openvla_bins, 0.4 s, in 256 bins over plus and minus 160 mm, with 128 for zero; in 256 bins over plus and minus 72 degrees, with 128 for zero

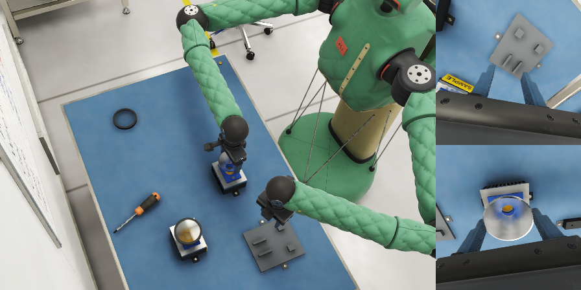R 43 54 1856, -5 49 87, -49 -77 41, 80. L 170 235 1716, -5 50 87, 71 62 -32, 48. Base. Camera 1766, 5 -50 -87

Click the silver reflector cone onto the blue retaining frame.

129 135 137 128 128 128 174 128 128 128 128 128 128 112 128 128 128
